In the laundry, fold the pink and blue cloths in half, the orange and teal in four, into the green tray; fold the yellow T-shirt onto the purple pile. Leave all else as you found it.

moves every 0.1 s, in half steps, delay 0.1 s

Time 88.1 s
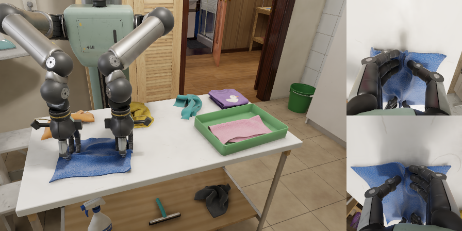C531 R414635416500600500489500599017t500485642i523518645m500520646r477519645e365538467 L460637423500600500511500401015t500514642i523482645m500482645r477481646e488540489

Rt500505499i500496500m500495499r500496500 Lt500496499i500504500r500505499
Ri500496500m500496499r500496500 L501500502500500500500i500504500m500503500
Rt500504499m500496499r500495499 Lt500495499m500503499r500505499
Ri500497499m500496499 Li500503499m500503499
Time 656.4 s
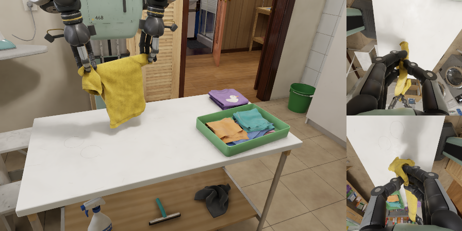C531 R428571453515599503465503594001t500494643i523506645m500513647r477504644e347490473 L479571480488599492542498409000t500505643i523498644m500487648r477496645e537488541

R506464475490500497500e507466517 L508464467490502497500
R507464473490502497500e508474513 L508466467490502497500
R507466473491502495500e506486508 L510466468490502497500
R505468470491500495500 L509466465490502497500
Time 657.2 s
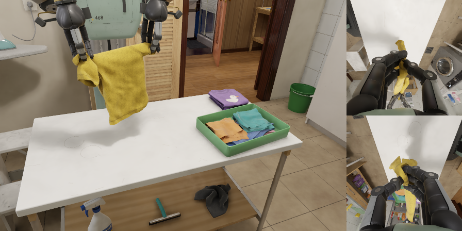C531 R430558441520598491466515593001t500494643i523506645m500513647r477504644e348482478 L482558464491598480539485409000t500505643i523498644m500487648r477496645e531481540

R505472470488502498500 L509470465490500493500
R508470469488500498500 L510470463490500493500
R508472469488500498500 L510472461492500493500
R508474469488502498500 L510474461492502493500
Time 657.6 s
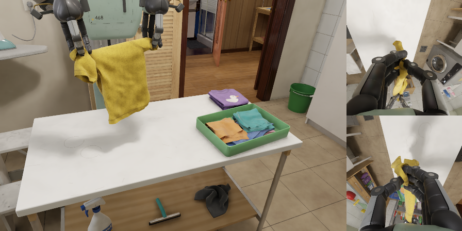C531 R432551433522596483467524591001t500494643i523506645m500513647r477504644e350480479 L485550454496596473538476410000t500505643i523498644m500487648r477496645e526478538

R507474471490502499500r500499500 L509476465489502494500
R505478478492500499500 L507480471491500495500
R505484485494500500500 L506484481495500496500
Rt500509496 L503490490
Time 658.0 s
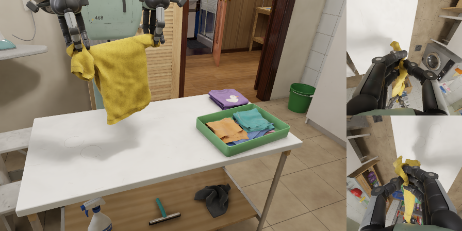C531 R434546426522594476468531590001t500494643i523506645m500513647r477504644e353478480 L487546446500594467536469412000t500505643i523498644m500487648r477496645e522476536

R500496500498500499500 L500496500498500499500
Ri500498499
hold
hold
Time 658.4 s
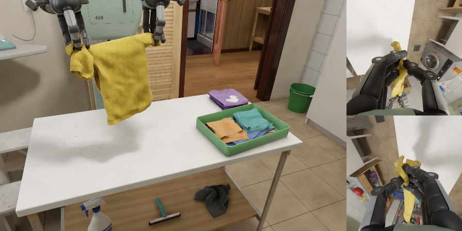C531 R434545424522594474468532589001t500494643i523506645m500513647r477503644e353478480 L487545444501594466535468412000t500505643i523498644m500487648r477496645e521476536

Rm500488496
hold
R501500504
hold
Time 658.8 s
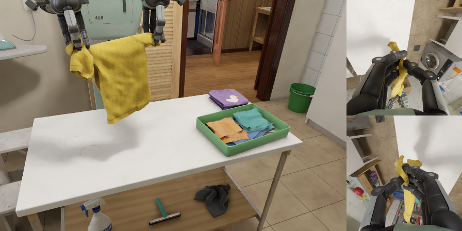C531 R434544424523594474468532589001t500494643i523505645m500513647r477503644e353478480 L487544444501594466535468412000t500505643i523498644m500487648r477496645e521476536

hold
hold
R499498502
hold
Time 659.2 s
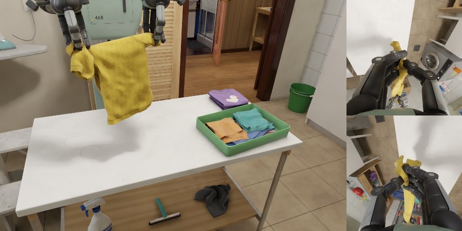C531 R434545424523594474468532589001t500494643i523505645m500513648r477503644e353478480 L487544444501594466535468412000t500505643i523498644m500487648r477496645e521476536

hold
hold
hold
hold
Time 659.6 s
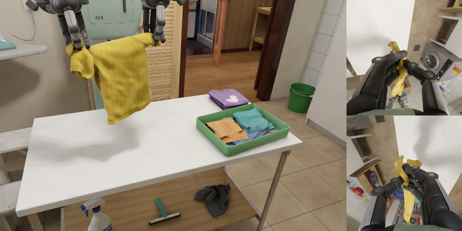C531 R434545424523594474468532589001t500494643i523505645m500513648r477503644e353478480 L487544444501594466535468412000t500505643i523498644m500487648r477496645e521476536

hold
hold
hold
hold
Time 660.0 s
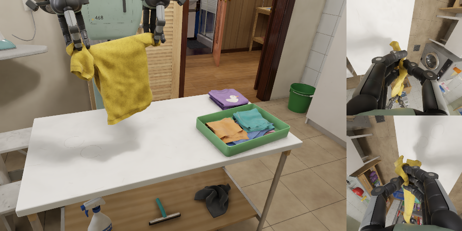C531 R434545424523594474468532589001t500494643i523505645m500513648r477503644e353478480 L487544444501594466535468412000t500505643i523498644m500487648r477496645e521476536

hold
hold
hold
hold
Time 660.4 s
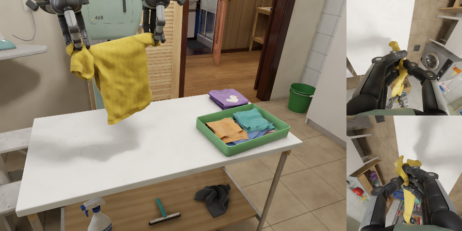C531 R434545424523594474468532589001t500494643i523505645m500513648r477503644e353478480 L487544444501594466535468412000t500505643i523498644m500487648r477496645e521476536

hold
R497498501 L503498503
R494498500 L505498504
R488498498 L508498507
R484498497 L510498507
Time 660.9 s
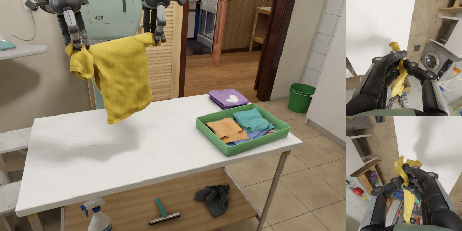C531 R434545424523594474468532589001t500494643i523505645m500513648r477503644e353478480 L487544444501594466535468412000t500505643i523498644m500487648r477496645e521476536

R484498497 L512498508
R484498497 L512498508
R486498498 L510498507
R486498498e495496503 L510498507
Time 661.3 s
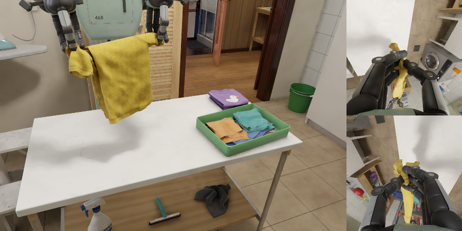C531 R430545423523594474468532589001t500495643i523505644m500513648r477503644e350479480 L490544445501594466535468412000t500505643i523498644m500487648r477496645e523476537

R484498497 L512498508
R484498497 L510498507
R487498500 L509498505
R492498499 L507498504
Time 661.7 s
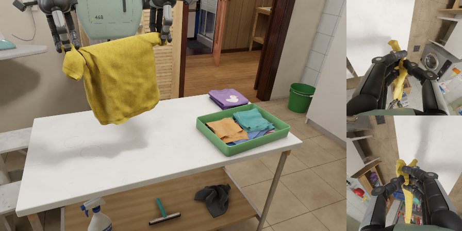C531 R427545422523594474468532589001t500495643i523504644m500513648r477503644e348478481 L492544446501594466535468412000t500505643i523498644m500487648r477496645e525476538

hold
hold
R499498504r500499500
hold
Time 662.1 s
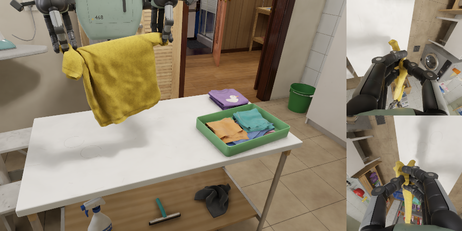C531 R426545421523594474468532589001t500495643i523504644m500513648r477503644e348478481 L493544446501594466535468412000t500505643i523498644m500487648r477496645e525476539

hold
hold
Ri500499500
hold
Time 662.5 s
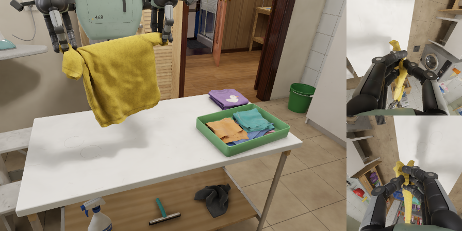C531 R426545421523594474468532589001t500495643i523504644m500513648r477503644e347478481 L493544446501594466535468412000t500505643i523498644m500487648r477496645e525476539

hold
Rt500509496
hold
hold
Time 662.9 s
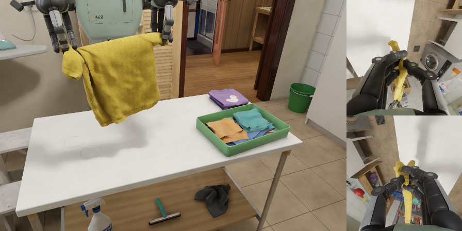C531 R426545421523594474468532589001t500495643i523504644m500513648r477503644e347478481 L493544446501594466535468412000t500505643i523498644m500487648r477496645e525476539

Rm500487496
hold
Ri500499500
Rr500499499
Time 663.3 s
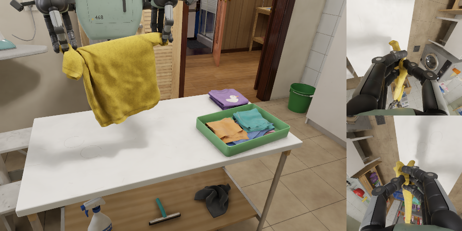C531 R426545421523594474468532589001t500495643i523504644m500513648r477503644e347478481 L493544446501594466535468412000t500505643i523498644m500487648r477496645e525476539

hold
hold
hold
R501506498 L502508501
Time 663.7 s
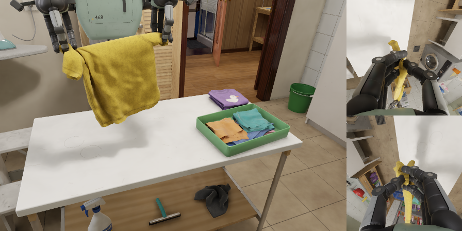C531 R426545421523594474468532589001t500495643i523503644m500513648r477502644e347478481 L493544446501594466535468412000t500505643i523498644m500487648r477496645e525476539

R502512494 L503520497
R501522492 L506532494
R501528492 L506540494
R502532494 L506544494e504518489
